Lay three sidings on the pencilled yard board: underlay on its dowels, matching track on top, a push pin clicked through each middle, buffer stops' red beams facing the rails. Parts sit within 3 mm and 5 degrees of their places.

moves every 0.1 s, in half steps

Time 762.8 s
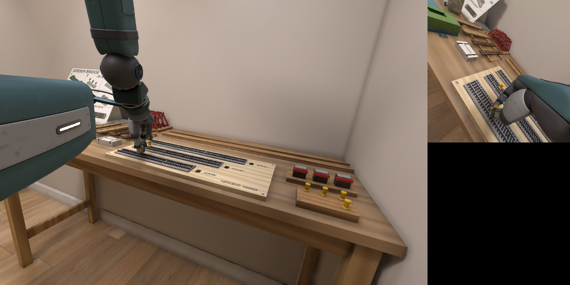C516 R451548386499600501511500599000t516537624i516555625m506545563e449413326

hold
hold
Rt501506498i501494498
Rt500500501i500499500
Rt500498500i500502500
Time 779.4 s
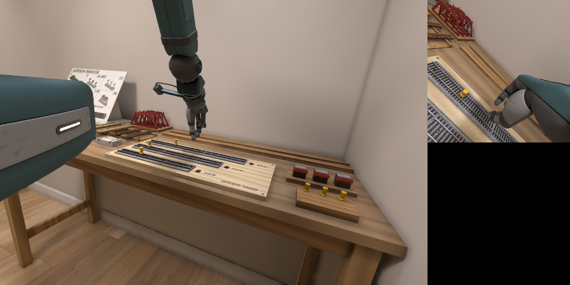C516 R491540407501600505535495594007t515531624i516563625m506544574e465418327

R595498453500520500500
R594498449499520499500
R593498447497520500500
R590498444497520500500
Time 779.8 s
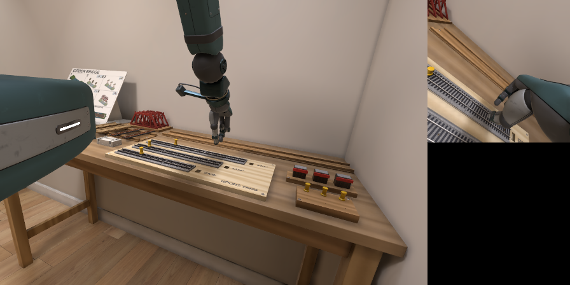C516 R509540397502600504548496588007t515531624i516563625m506544574e473417323

R587498441499520501500
R586498437499520501500
R583498434499520501500
R581498431500520500500
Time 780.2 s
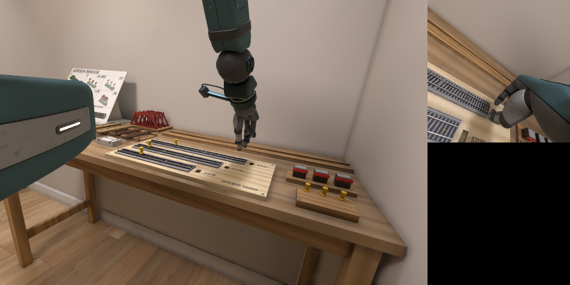C516 R526540385501600502560498580007t515531624i516563625m506544574e480416317

R578500428500520500500
R577500424499520501500
R573500422499520501500
R570498419499520501500
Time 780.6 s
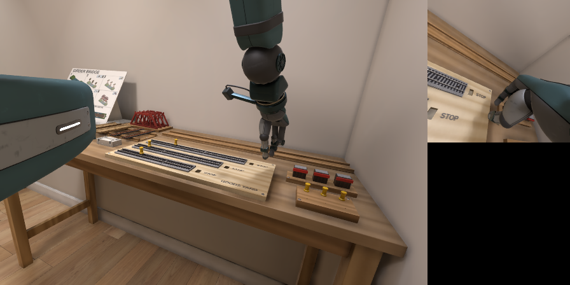C516 R541540370501600502571498570007t515531624i516563625m506544574e487416311

R567498416499520501500
R563498418499520501500
R556498422500518500500
R544498432500516500500
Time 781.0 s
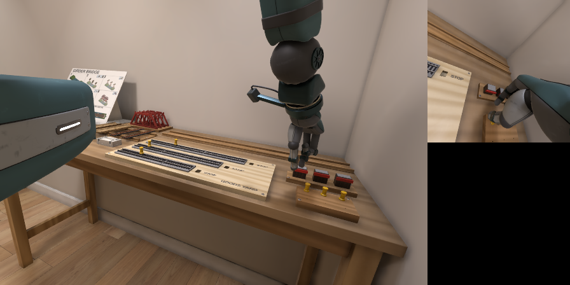C516 R553539354500600501581499559007t515531624i516563625m506544574e491415304

R533498448500512500500
R520500465
R509500483497502500500
hold
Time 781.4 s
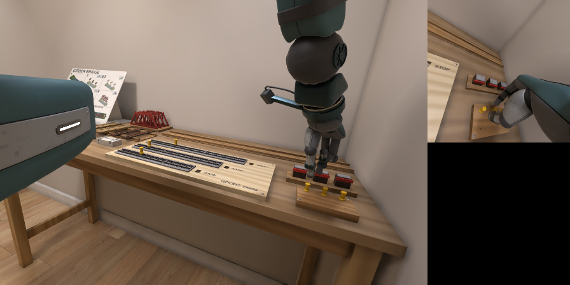C516 R558539347500600500584500554007t515531624i516563625m506544574e493414300

R501500499500500500500
hold
hold
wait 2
R497516508500498500500
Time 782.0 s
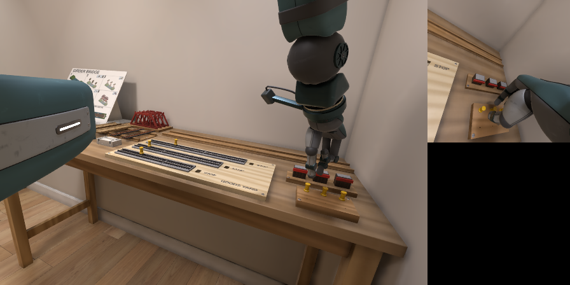C516 R558539347500600500584500554007t515531624i516563625m506544574e493415300

R495534518500496500500
R496540517
R497536508
R499526501
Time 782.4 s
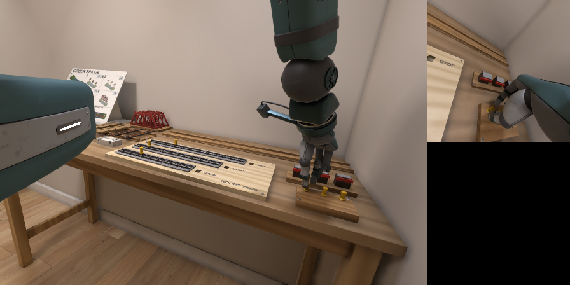C516 R557547349500600500583500556007t515531624i516563625m506544574e497419304

R500518500
R500514500
R500508500
R500504500
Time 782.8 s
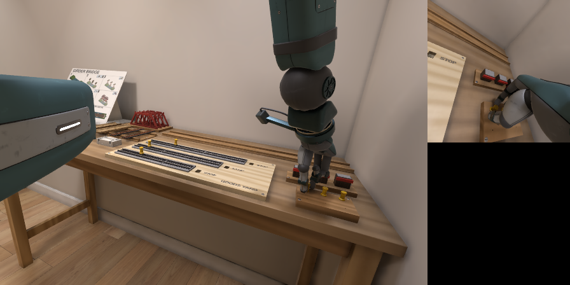C516 R557550349500600500583500556007t515531624i516563625m506544574e498421305

hold
Rt500504500i500496500
hold
Rt500504500i500495500
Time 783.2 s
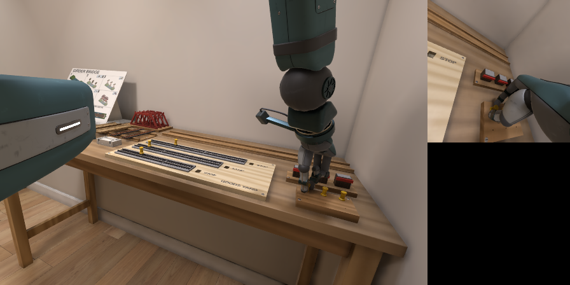C516 R557550349500600500583500556003t515534624i516560625m506544574e498421305

Rt500504500i501495500
Ri501495500
Rt500503500i501495500
Rt500502499i500497499
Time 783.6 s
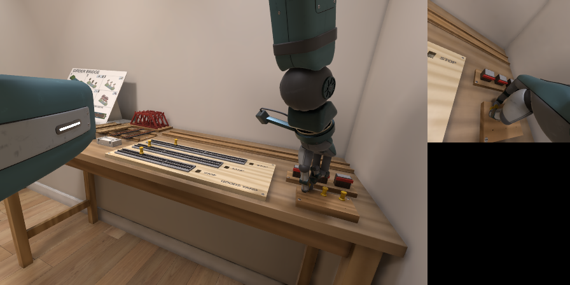C516 R557550349500600500583500556000t515536625i516556626m506544574e498421305

Rt501507498i501493497m500500498
Rt501512496i502489495m500500497
Ri502488495
Ri501490497m500500497
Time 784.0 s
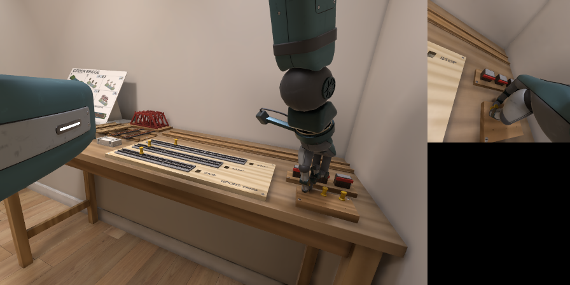C516 R557550349500600500583500556000t515537624i516555625m506544571e498421305

Rt501507498i501495498m500500497
Rt501505499i501496499m500500497
Rm500500497
Rm500500497
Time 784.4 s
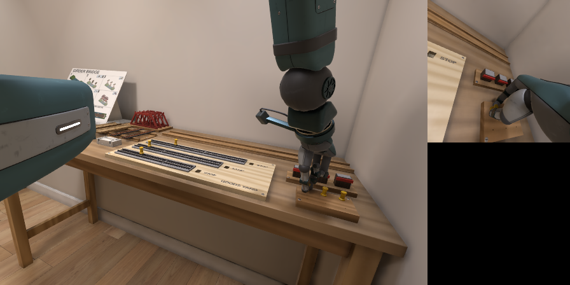C516 R557550349500600500583500556000t515537624i517556625m506544568e498421305

R500496500t501505498m500500497
R500490500
R500480500
R500470500
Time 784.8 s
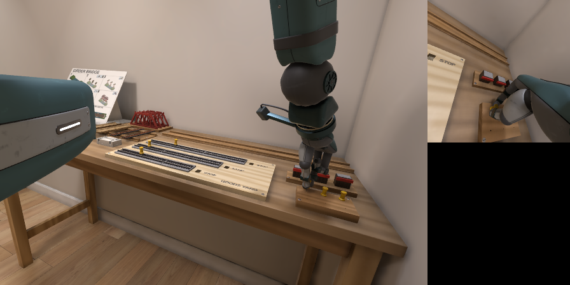C516 R557547349500600500583500556000t515537624i517556625m506544565e497420304

R491460508500498500500
R478452520500494500500
R459460538500488500500
R440478556500482500500
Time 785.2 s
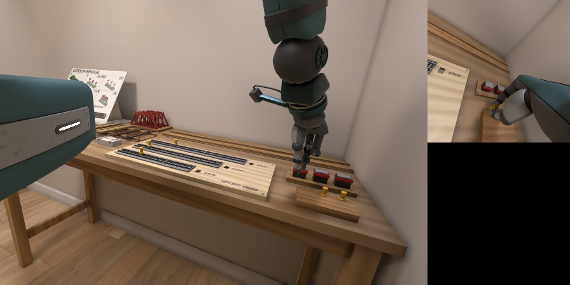C516 R551539355500600500580500561000t515537624i517556625m506544565e491414303

R425494566500480500500
R419500569500478500500
R415500565500478500500t501506499i500494498
R413498562500478500500t502507498i501493497m500501499
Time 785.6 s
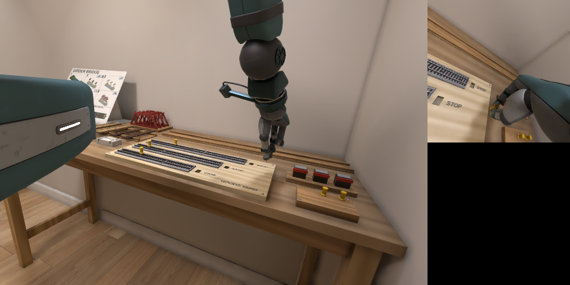C516 R535538368501600500569499572000t515537624i516556625m506544565e484413309

R410498559501478501500t501508498i501491497m500501498
R407498556500478503500t502510497i502491497
R404498553500478503500t501511496i501490496
R403498548501478501500t502512496i502488496m500500499
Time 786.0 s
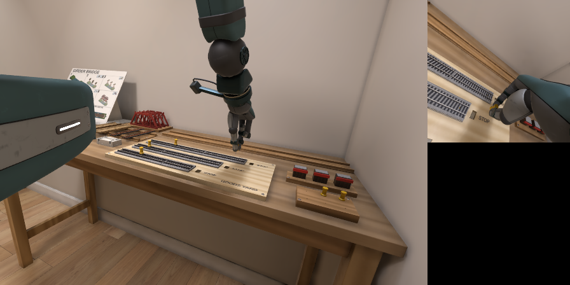C516 R517538379500600500557500582000t516537624i516555625m506545564e477412313

R401500543501478501500
R399500538500478500500t501512496
R399500536500478500500
R403504530500478500500
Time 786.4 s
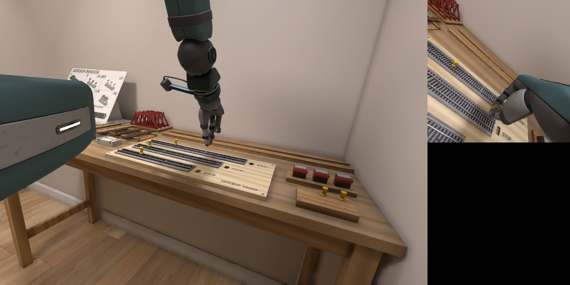C516 R497538386500600500543500590000t515537624i516555626m506545563e469410317

R421512521500484500500
R451524512501490501500
R477532505t502510497i502489496
R491528502t501506498i501493497
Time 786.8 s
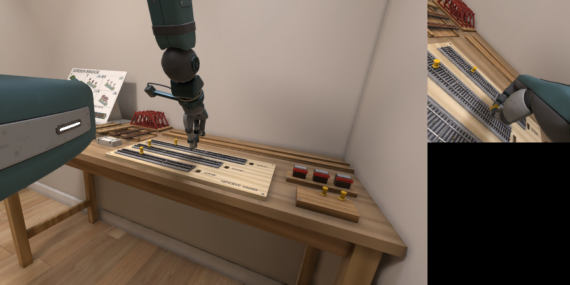C516 R489543388500600500537500593000t516537624i516555626m506545563e465412321

R497516500t501504499i501495498
R500506500500500500500m500500501
Ri501496499
Rt501506498m500499502
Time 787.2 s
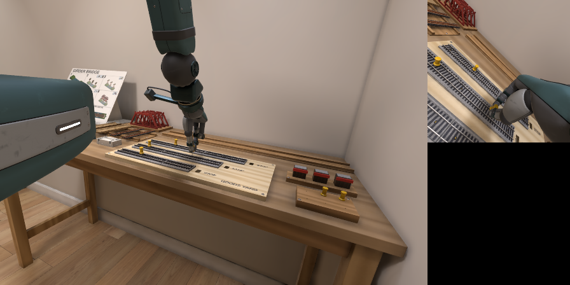C516 R488545388500600500537500593000t516536624i517556625m506545564e466414322

hold
hold
Ri500494498
hold
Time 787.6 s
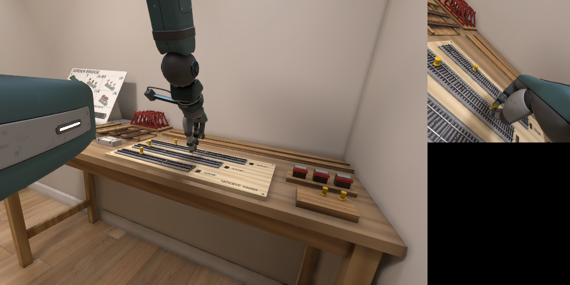C516 R488545388500600500537500593000t516537624i516556626m506544565e466414322

hold
R499500499503500500500
R497502500
R497504500504502499500
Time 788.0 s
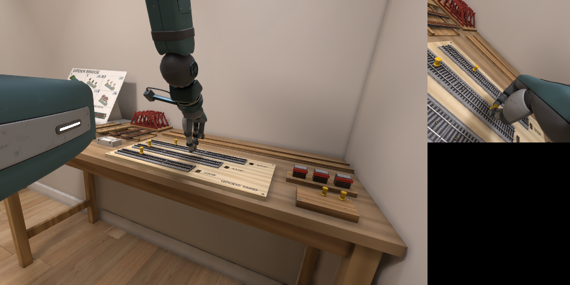C516 R488545388500600502538498593000t516537624i516556626m506544565e466414322

R497504500506502500500
R497504500506502500500
R497504500506502500500
R497504500
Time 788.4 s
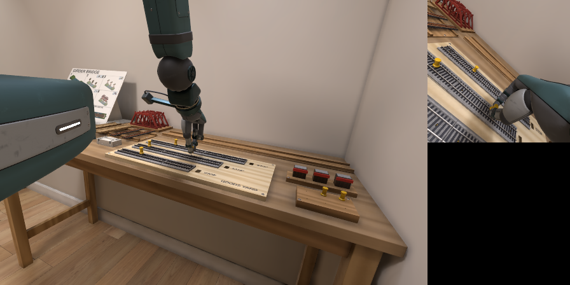C516 R488546389500600506539495592000t516537624i516556626m506544565e466415323

R499504499504500499500
R499502499504500499500
R499502499
R499502501503502500500
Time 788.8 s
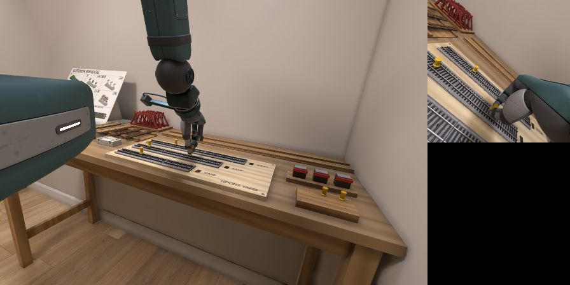C516 R487546389501600508539492592000t516537624i516556626m506544565e466415324

R500504500
R500510500500500500500
R500514500
R500516500
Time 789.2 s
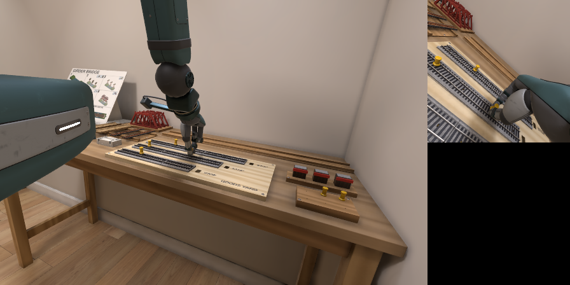C516 R487548389501600508540492591000t516537624i516556626m506544565e466416325

R499516499t500506499i501492498
Rt500507498i501491497m500501499
Rt501508498i502490497m500501498
R500502500t501510497i502489496
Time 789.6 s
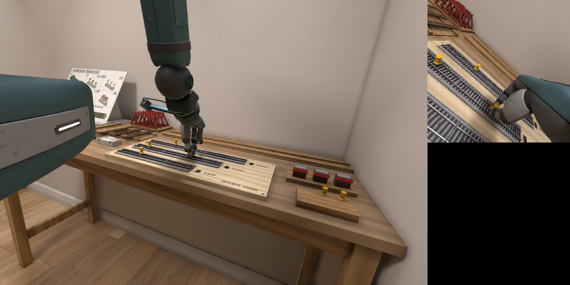C516 R487549389501600509540492591000t515537624i516555626m506545564e467417326

R500496500t501511496i502488495
R500496500t502512496i502487495
Rt502510497i502490496
Rt501506498i501494498
